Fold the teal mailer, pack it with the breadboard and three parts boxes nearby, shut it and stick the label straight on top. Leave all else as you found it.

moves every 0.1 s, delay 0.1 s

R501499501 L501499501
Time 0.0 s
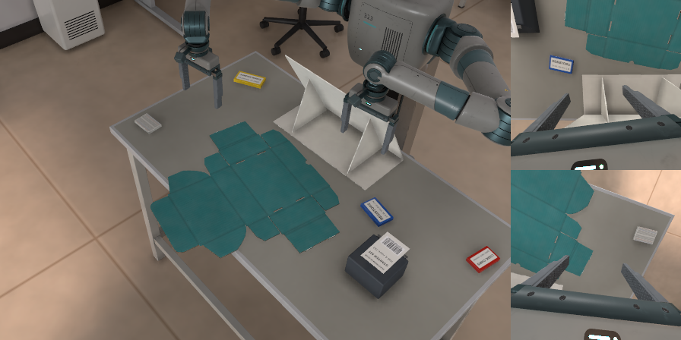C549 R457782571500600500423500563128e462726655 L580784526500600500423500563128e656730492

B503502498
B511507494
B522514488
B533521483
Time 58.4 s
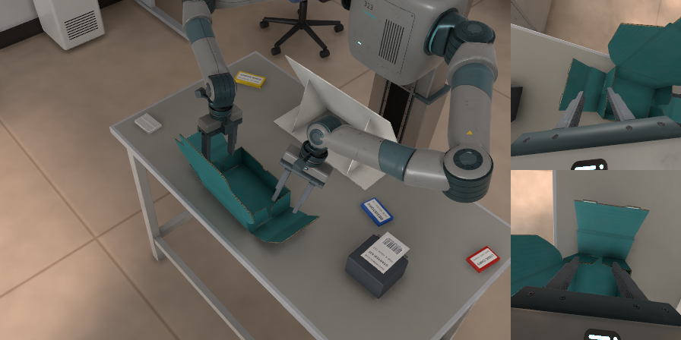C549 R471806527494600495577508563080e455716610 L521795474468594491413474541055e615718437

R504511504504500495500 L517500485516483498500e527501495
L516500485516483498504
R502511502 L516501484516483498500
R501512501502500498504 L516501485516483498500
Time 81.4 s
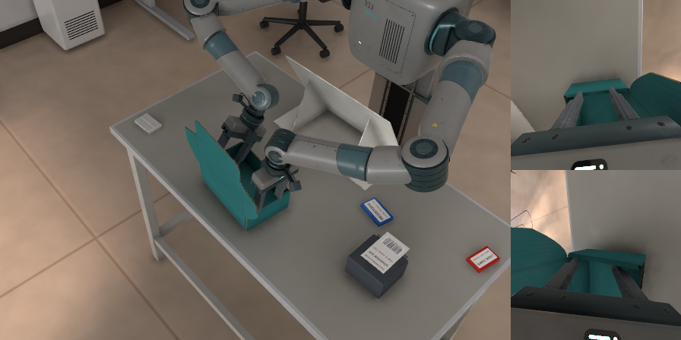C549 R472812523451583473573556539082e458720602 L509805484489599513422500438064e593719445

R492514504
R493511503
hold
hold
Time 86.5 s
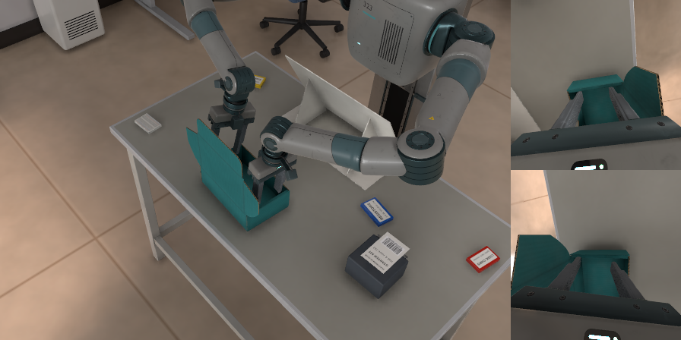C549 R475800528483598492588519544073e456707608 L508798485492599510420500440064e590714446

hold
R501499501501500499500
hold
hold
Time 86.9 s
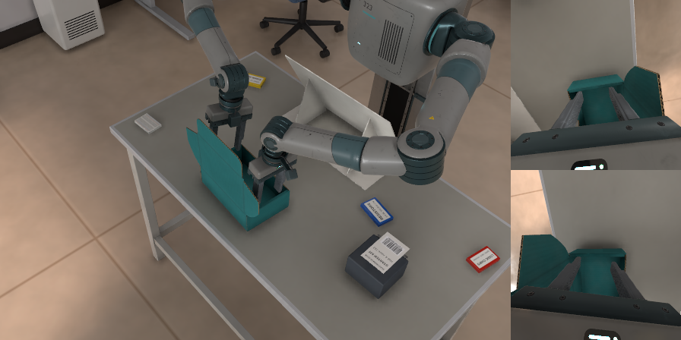C549 R476799528488599494588514545073e456706609 L508798485492599510420500440064e590714446

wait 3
L502500500
L503500500
hold
hold
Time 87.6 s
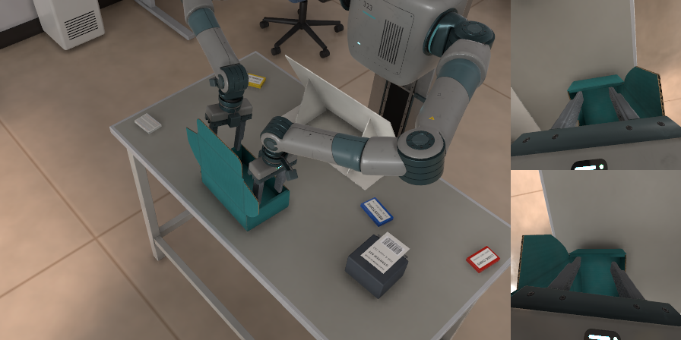C549 R476799528488599494588513545073e456706608 L508799485492599510420500440064e590714446

hold
B499500501
B491502506
B476505514
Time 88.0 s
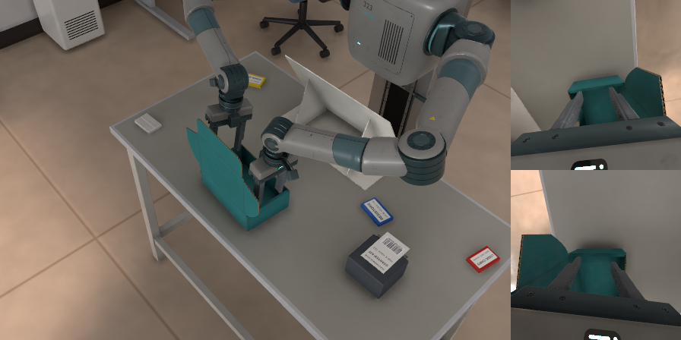C549 R476799528488599494588513546073e456706608 L509799485493599510420500440064e591714446

L504497501500500500500 B464507521
R507495502 B460508523
B466507519
B481505511
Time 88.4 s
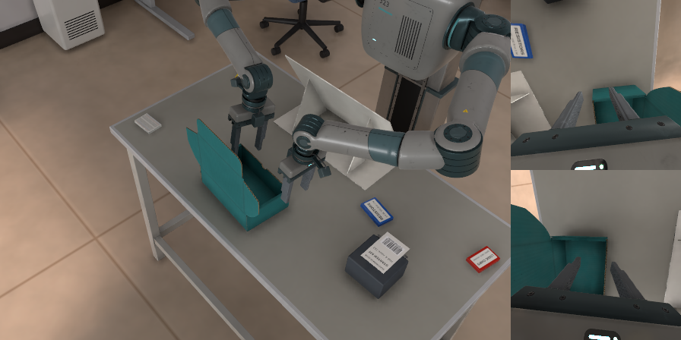C549 R495798528488599493585514551073e467706607 L531798487492599509424500435064e611713452

hold
hold
hold
hold
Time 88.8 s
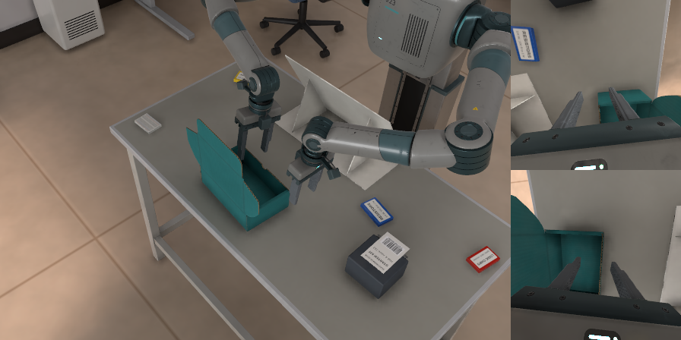C549 R496800527489599494585513552073e472707605 L532800486493599510425501434064e618714454

hold
hold
hold
hold
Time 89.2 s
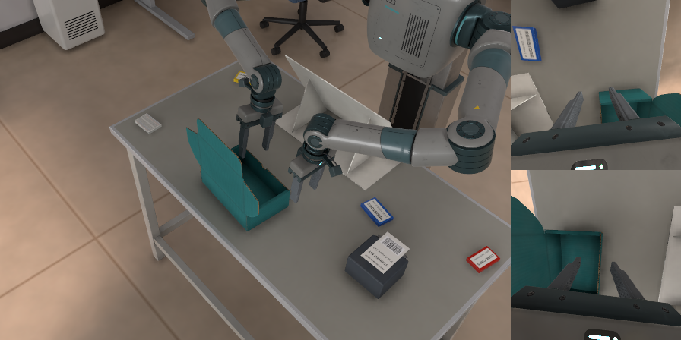C549 R498798528488599493584514552073e471706606 L534798487492599509425500434064e618714454

hold
hold
hold
hold
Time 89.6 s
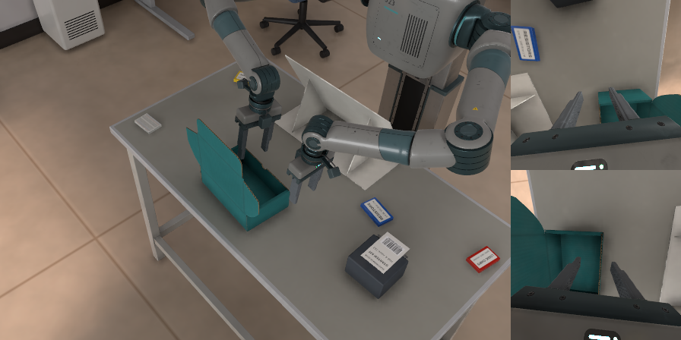C549 R497799527488599493584513552073e471706606 L533799487492599509425500434064e618714454

L501499501
R499499505500499500500 L506500501500501500504
R494496523500496499500 L525504502499503499500
R488494544501493499500 L547507502498505499503
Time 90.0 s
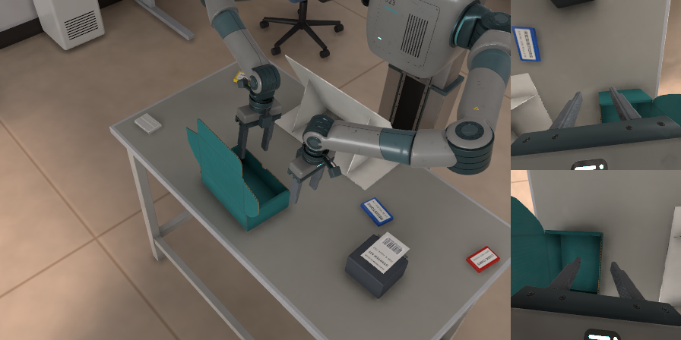C549 R497799528489599493584513552073e471706606 L534799487492599509424500435068e618714454

R484494561501491499500 L563509503497506498500
R482496569501490498503 L569510504496506498504
R483499572502489498500e494498574 L570511504496507497500
R484501573502489498500e499498573 L571512504497507497503
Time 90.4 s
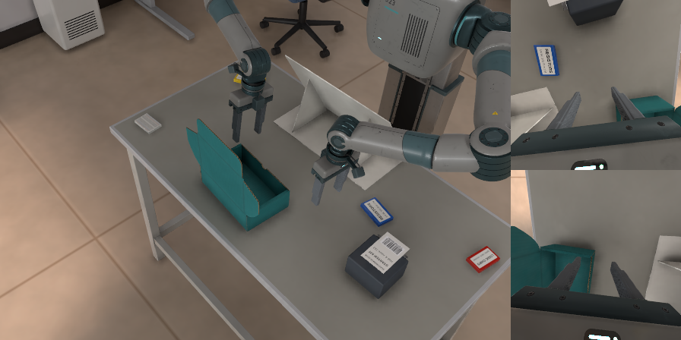C549 R491797547491599493579512561076e468705624 L553802488494600506420499440075e630714450

R489503573502489498500 L570512504497507497500
R493504574502489498500 L571512504497507497503
R498506575502488498500 L571511504497507497500e548501494
R501507575503488498500 L567510504497507497500
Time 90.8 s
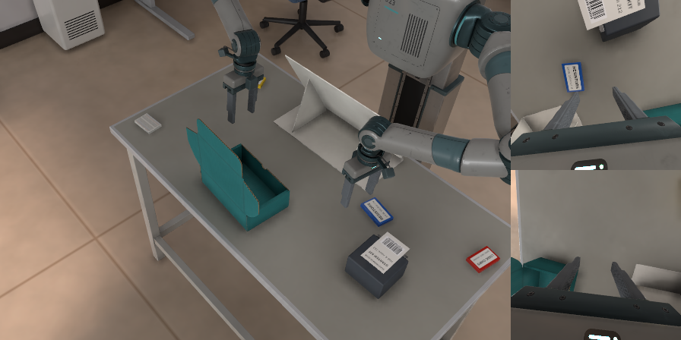C549 R487799571494600493570509571076e468705650 L576806489497600502416499446081e646715446

R504508575503489499500 L547506503
R506508574503489499503e525508571 L526503502
R507509575503489499500e530508571
R507510575503489498500
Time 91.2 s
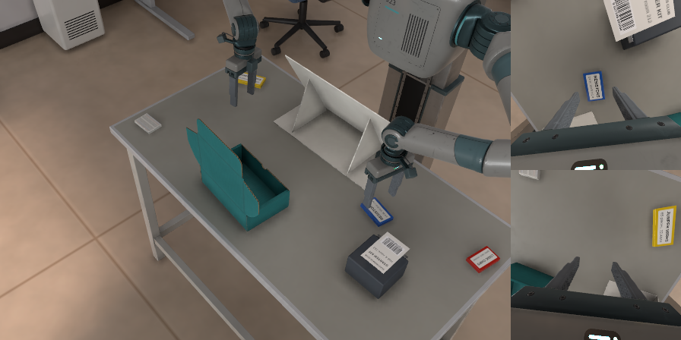C549 R488801595496600495560506579079e474708675 L591808490499600500413499451081e659715446

R508510575503489498500 L501500500
R509509574502489498500
R509508574502489499500
R509508574502489499503e561513564
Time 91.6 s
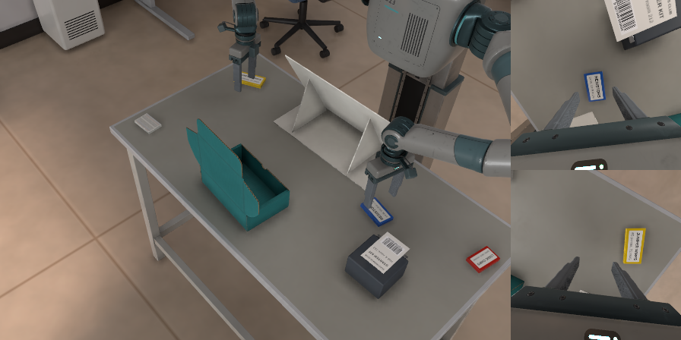C549 R490805620498600497550504587079e488712700 L591808490500600500413500451081e659715446

R509509574503489499500
R508509569503490499500
R506506549502493499500
hold
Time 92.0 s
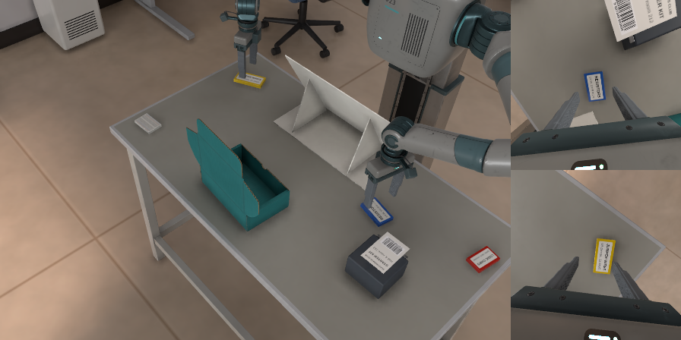C549 R492808643500600499539501592082e508715721 L591808490500600500413500451081e659715446

hold
hold
hold
hold
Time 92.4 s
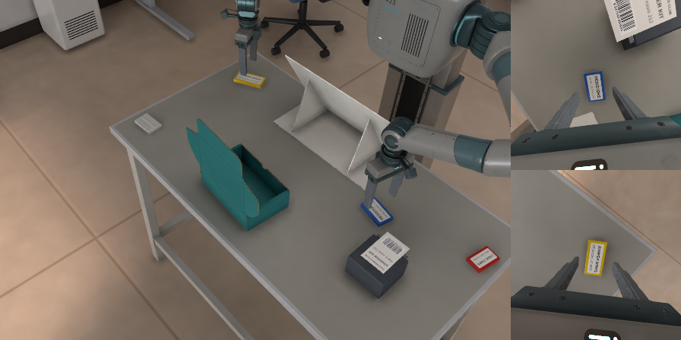C549 R492808647500600499537500593082e514716725 L591808490500600500413500451081e659715446

hold
hold
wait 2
L501499499
hold
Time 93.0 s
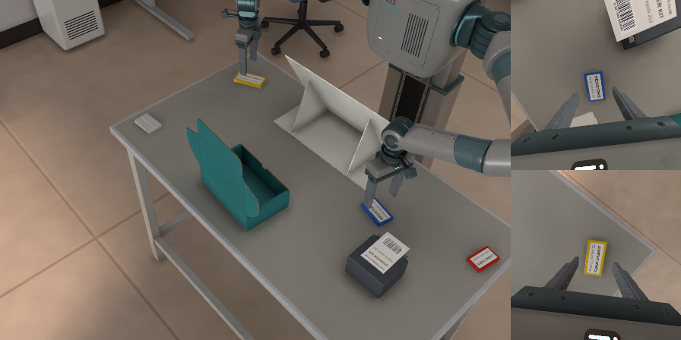C549 R492808647500600500537500593082e514715725 L591808490500600500413500451081e659715446

R502498500
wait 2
R501499500
R501503499500500500495
R503520497
R505536495
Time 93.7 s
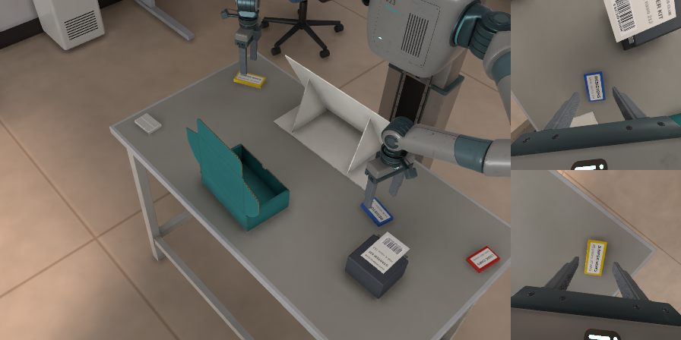C549 R492808647500600500537500593078e514715725 L591808490500600500413500451081e659715446

R505543496 L501500500
R504539498e474495480
R503525500
R502512500
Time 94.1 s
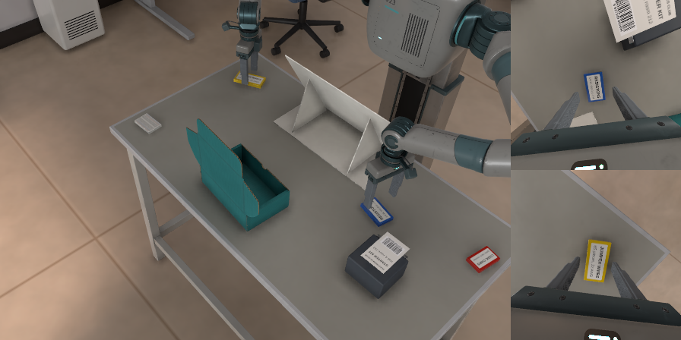C549 R493821646501600500537500593077e507714720 L591808490500600500413500451081e659715446

hold
R501500500500500501493
R501499500
R501499500500500500493
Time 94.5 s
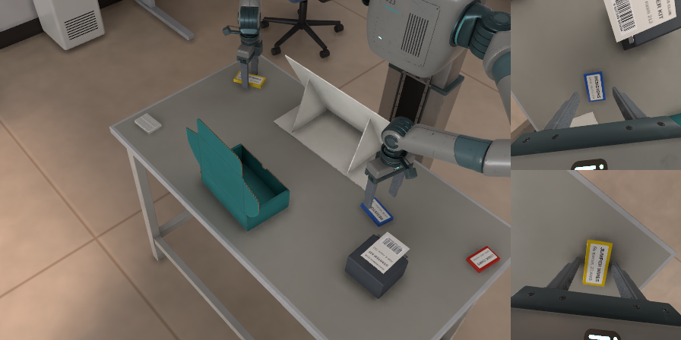C549 R493824646500600500537500593070e505714718 L591808490500600500413500451081e659715446

hold
R501499500500500500493
hold
R501499500500500500493
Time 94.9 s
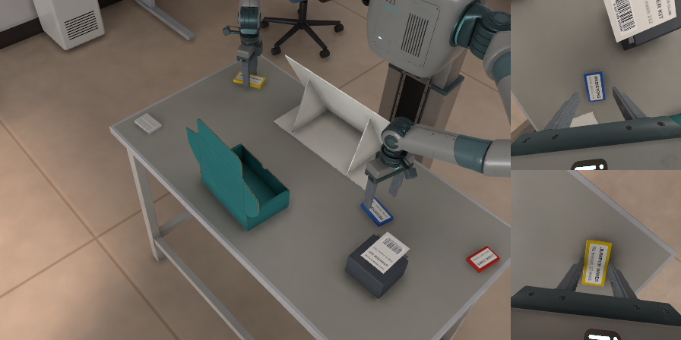C549 R493824646500600500537500593056e505714718 L591808490500600500413500451081e659715446

hold
hold
hold
R500478495500499500493
R500460487500497500504
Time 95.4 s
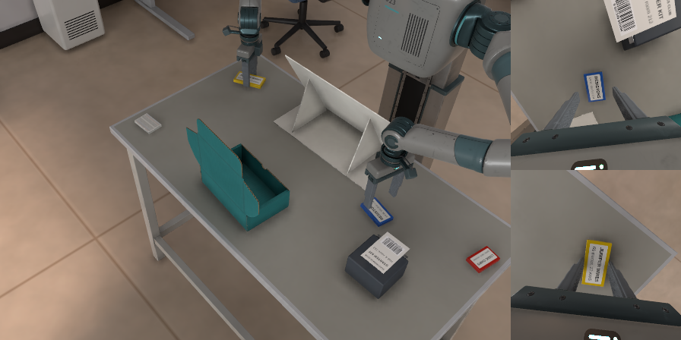C549 R493824646500600500537500593054e505714718 L591808490500600500413500451081e659715446

R498457469500493500500
R497467453500489500500
R495477439500486500500
R494483433500484500500
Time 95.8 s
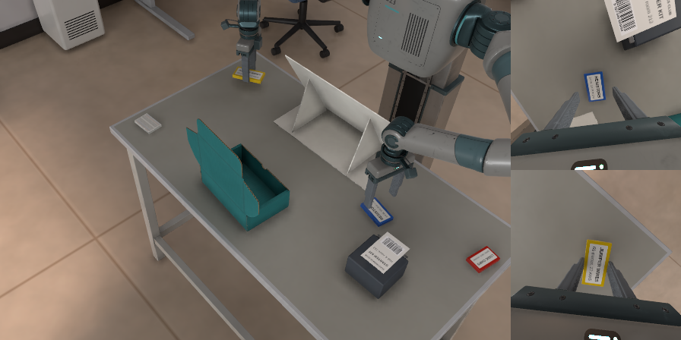C549 R493813638500600499532500595054e502713716 L591808490500600500413500451081e659715446

R494485431500484500500 L501500500
R495486431500484500500e450496432
R495486431499484501500e455492429
R495486431499484501500e461492427
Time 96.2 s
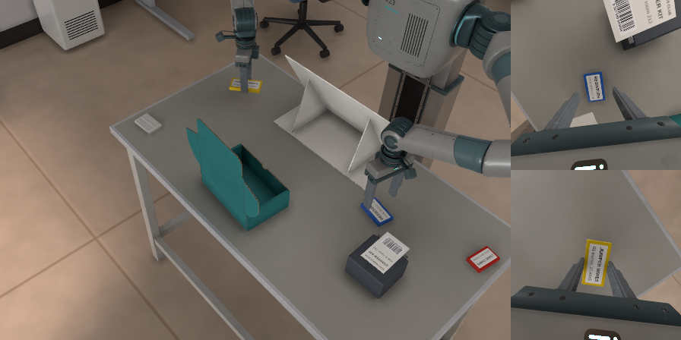C549 R490808616501600500514500599054e485713696 L590808490500600500413500451081e659715446

R495485431499484501500e466491427
R495486431500485500500
R495486431500485500500
R495488431499484500500
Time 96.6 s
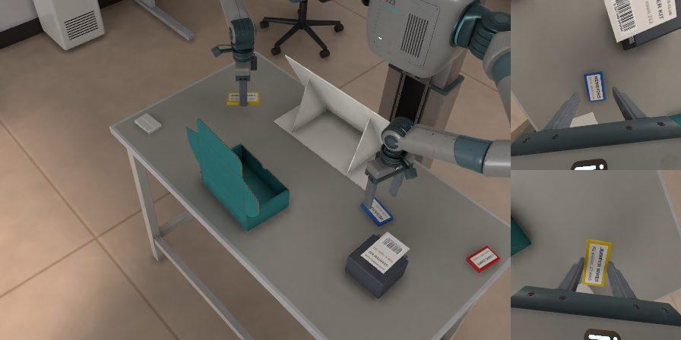C549 R488804593500600500496500600054e473710672 L591808490500600500413500451081e659715446

R495489430499484500500
R495490430499484500500e489492430
R495492430499484500500
R495493430499484501500
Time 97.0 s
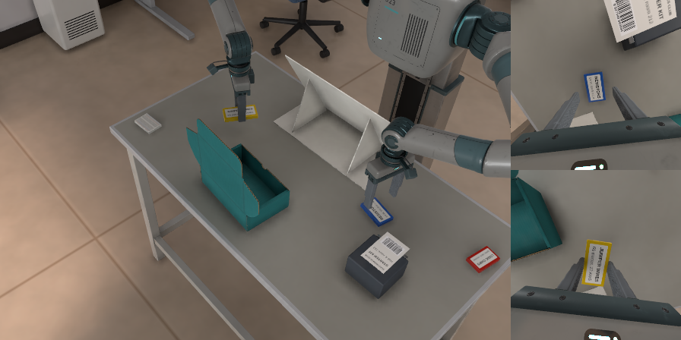C549 R486800570501600500478500598054e468708649 L591808490500600500413500451081e659715446

R496495430499484501500
R496497431499484501500
R496498430499484500500
R495498431499484500500
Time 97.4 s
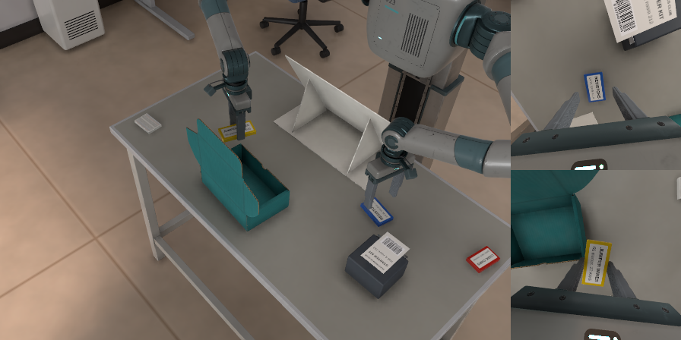C549 R485799547501600500461500592054e467707627 L591808490500600500413500451081e659715446

R496500431499484501500
R496506434499484501500e517508435
R497524449499488501500
R498542467499493501500
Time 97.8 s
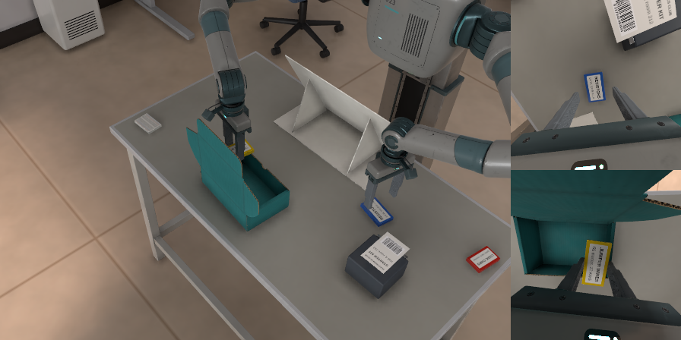C549 R483799524501600501445500583054e471709605 L591808490500600500413500451081e659715446

R499553485
R499554496
R499545501
R500534502
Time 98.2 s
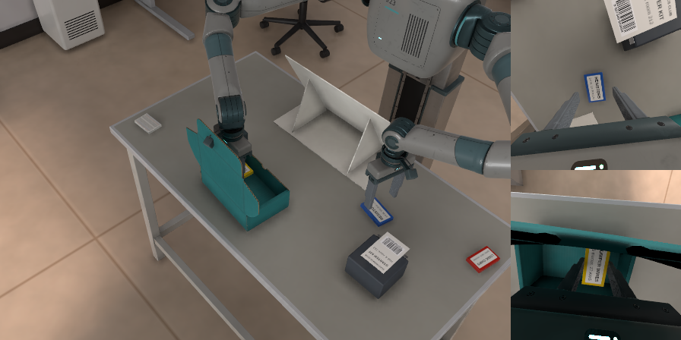C549 R483814516501600501440500580054e475718596 L591808489500600500413500451081e659715446

R500520501
hold
R500502501
hold
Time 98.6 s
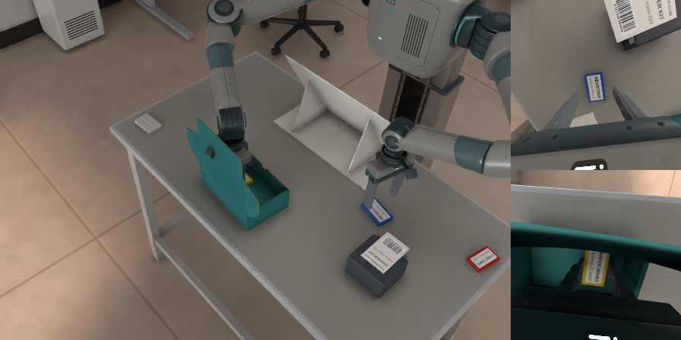C549 R483823515500600500440500580054e476723595 L591808490500600500413500451081e659715446

hold
hold
hold
R499499503
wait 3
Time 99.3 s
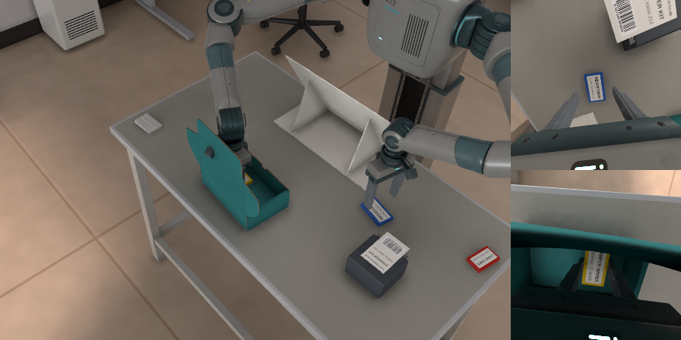C549 R483823516500600500440500580054e476723595 L591808490500600500413500451081e659715446

hold
R501500501500499500513 L500518501500501500496
R501496501 L500536501
R501476501500500500500 L500545501
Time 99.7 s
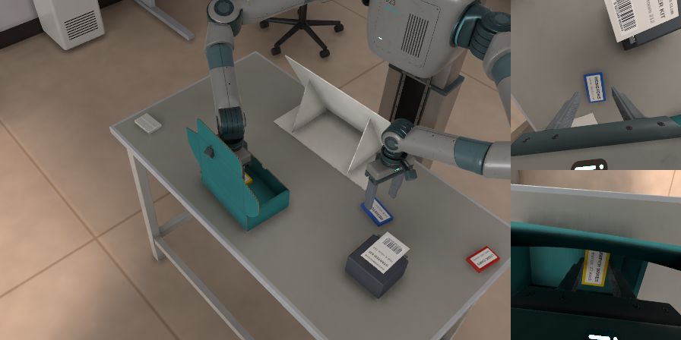C549 R483823516500600500440500580066e476723595 L591811490500600500413500451077e659716446

R500453501 L500541501499500500493
R499435503e494463506 L501526502
R497432507500502500500e493460511 L501513502499500500493
R489446520500508500500 Le497501500
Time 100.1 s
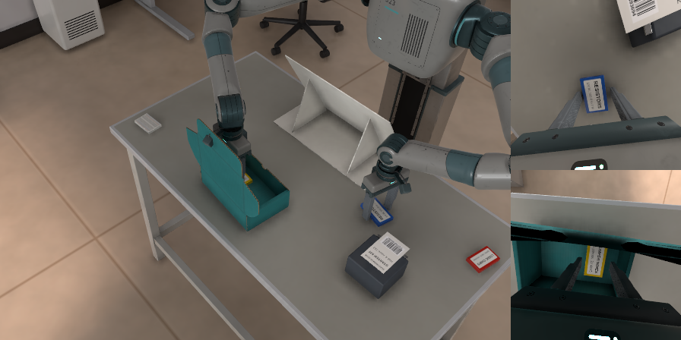C549 R482809516500600500440500580067e475717597 L591823490500600500413500451063e657725446

R481465534500515500503 L500501501500500500493
R472483547500521499500
R468493554500524499500 L500499501500500500493
R466497557501525499500
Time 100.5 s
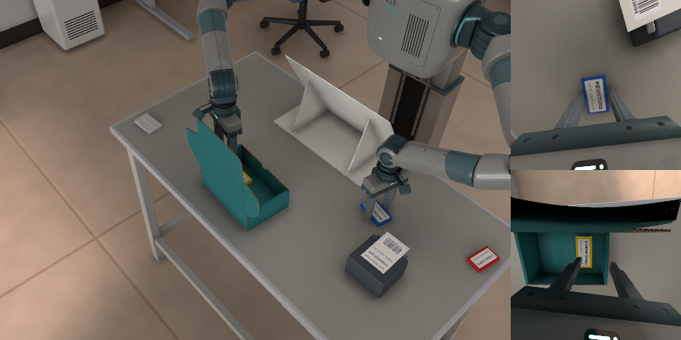C549 R476798527500600499454500589070e471707607 L591824490500600500413500451055e656725447

R466498557501525500500 L501499501
R466499557501525500500
R465499557500525500504 L501499501500500500493
R463500555500525500500e498501546 L501499501500500500504
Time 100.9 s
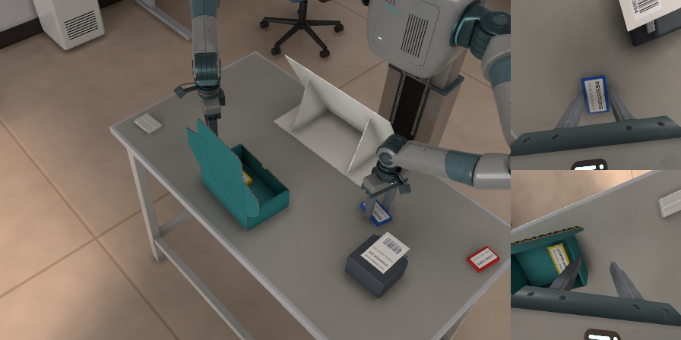C549 R464798545500600500481500598071e467707625 L591824490500600500413500451054e656725447

R461502552500525500500e500500542
R458503549500525500500e501502536
R456505546500525500500e502502531
R452507542501525500500
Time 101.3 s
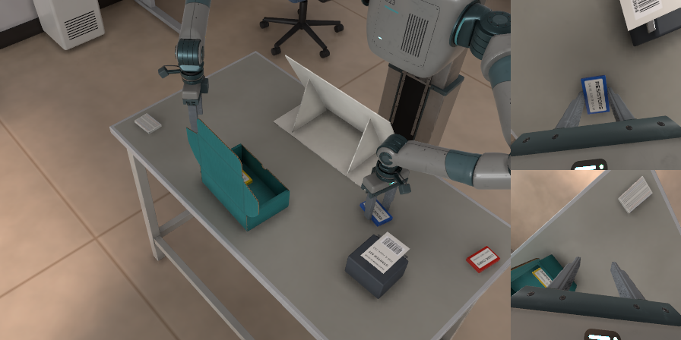C549 R450798562500600499509501600074e467707641 L591824490500600500413500451054e656725447

R449508538501525500504
R446510534501525501500
R443512531500525501500
R441513528500525501500
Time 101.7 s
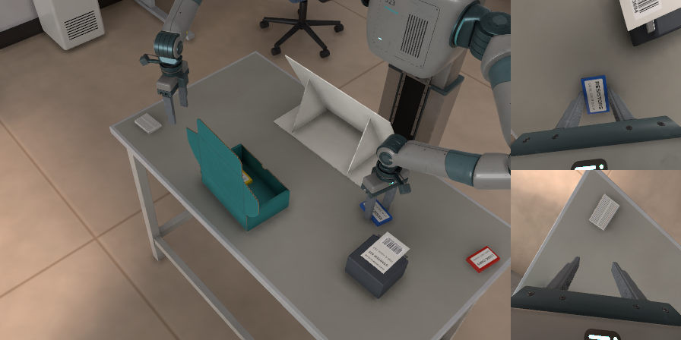C549 R433802574501600500537500593078e467709648 L591824490500600500413500451054e656725446

R440513526500525501503
R440514525500525501500
R442513524500523501500
R459509518500517501500
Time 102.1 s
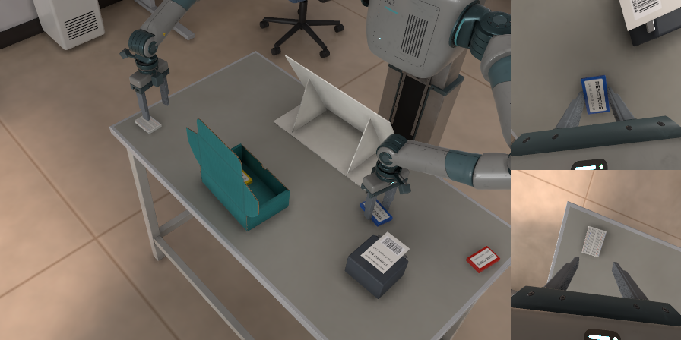C549 R411807583501600500564499577081e467715642 L591824490500600500413500451054e656725446

R478504510
hold
hold
hold
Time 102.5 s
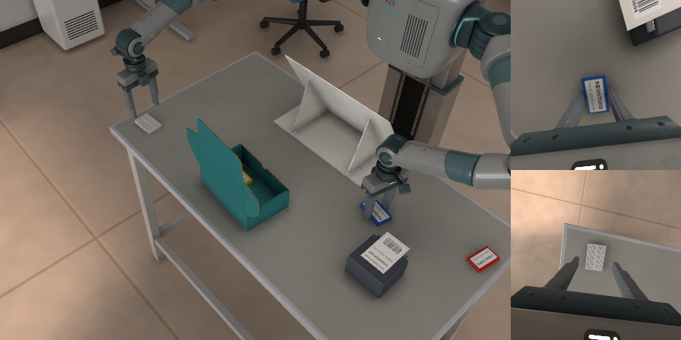C549 R405809585501600500570500571081e467717639 L591824490500600500413500452054e656725446

hold
L496479499500501500500
L490461499500504500500
L477455499500510501500e483470498
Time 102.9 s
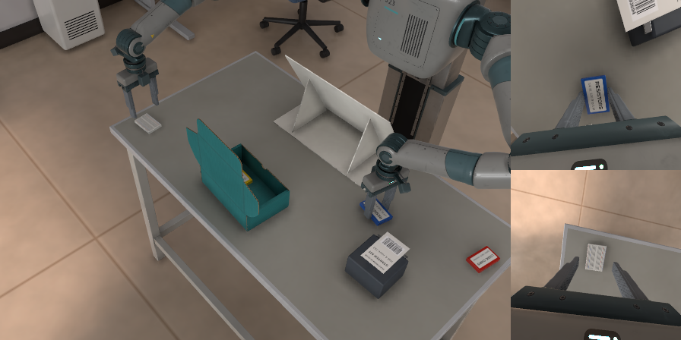C549 R405809585501600500570500571081e467717639 L590821490500600500412500452054e656724446

L465463499500516500500
L454472499500521500500
L448478498500523500500
L445480498500524500500
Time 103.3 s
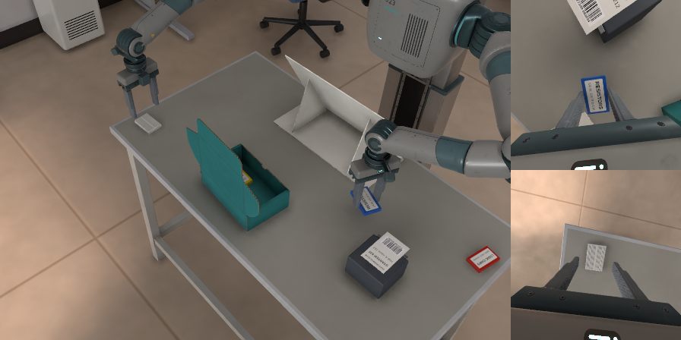C549 R405808585500600500570500571081e467717639 L578809489500600500405500469054e648716446

L445481499500524501500
L445482500500524501500
L445483501500524501500
L445486502500524501500
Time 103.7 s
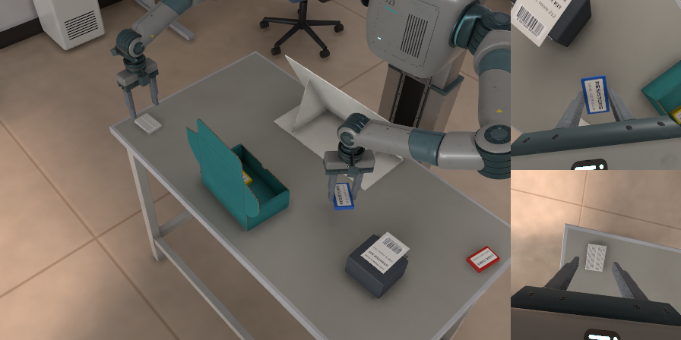C549 R405809585500600500570500571081e467717639 L560804488500600500400500495054e633712449

L445488503500525501500e452494517
L446490505500525501500
L446491507499524501500
L446493508499524501500
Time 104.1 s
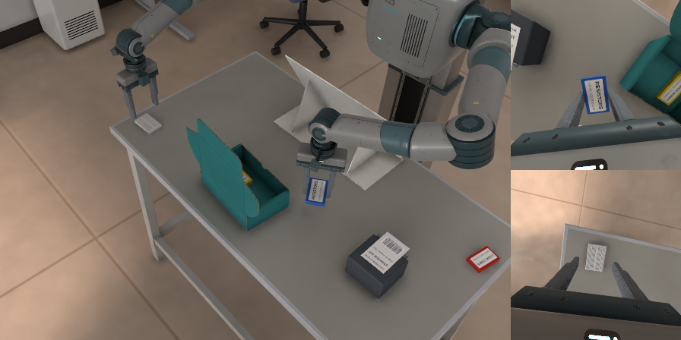C549 R405809585500600500570500571081e467717639 L542800489501600501403500523054e618710454

R502498500 L446495509499524501500
L447497510500524501500
L447498512500524501500
L447499512500524501500
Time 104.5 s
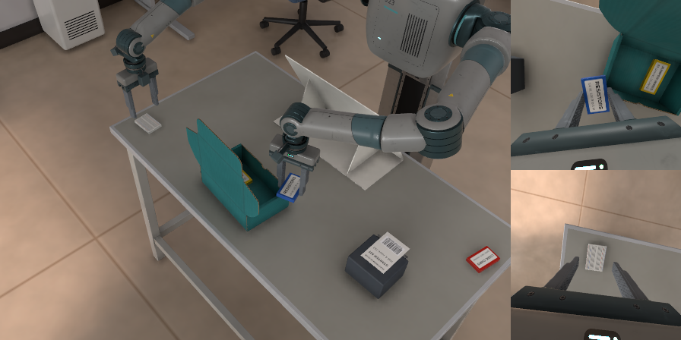C549 R405809585500600500570500571081e467717639 L523799492501600500413500549054e603710462

L447500512500524501500
L449501512500524501500
L453506511499523501500
L464523508499518501500
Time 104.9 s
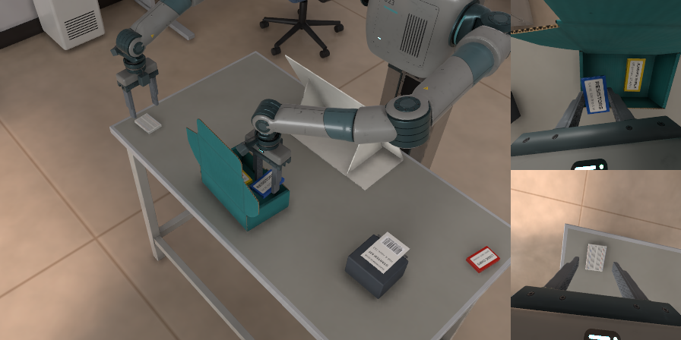C549 R405809585500600500570500571081e467717640 L506799496501600501429500571054e588713473

L476541506499511501500
L488553502
L496555500499502501500
L500546500
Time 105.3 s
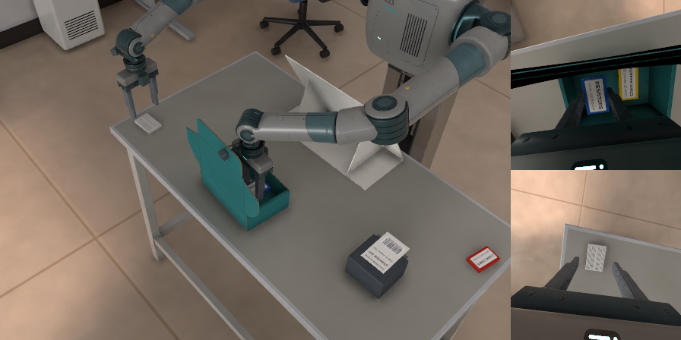C549 R405809585500600500570500571081e467717640 L497812498501600500439500579054e579721483

L502534500
L502519501
L502509501500500501500
hold
